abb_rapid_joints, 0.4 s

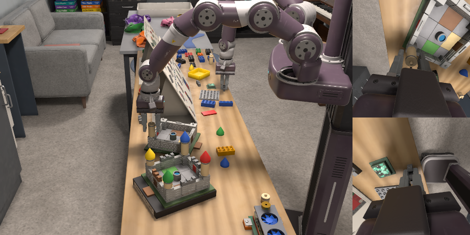R joints 29 49 37 88 0 6 51, 362 -357 17, 0 0 -100, -98 -17 0, 11. L joints 8 56 23 64 0 37 -86, 544 254 94, 0 0 -100, -98 -22 0, 37. Torso joints 805. Base. Camera 154 1337 770, 23 -84 -48, -97 -26 0
T_ROB_R: MoveAbsJ [29.2,49.2,37.2,87.7,0.2,5.7,50.5], vmax, fine, tool0;
T_ROB_R: g_MoveTo 11.4;
T_ROB_L: MoveAbsJ [7.9,56.3,22.5,64.0,0.3,37.0,-85.6], vmax, fine, tool0;
T_ROB_L: g_MoveTo 37.5;
Set_torso [804.9];
Set_base [0.0,0.0,0.0];

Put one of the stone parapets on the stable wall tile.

T_ROB_R: MoveAbsJ [29.2,43.1,37.0,92.2,0.4,7.4,50.3], vmax, fine, tool0;
T_ROB_R: g_MoveTo 0.1;
T_ROB_L: MoveAbsJ [8.1,51.2,22.2,66.9,0.3,39.5,-85.7], vmax, fine, tool0;
T_ROB_L: g_MoveTo 34.5;
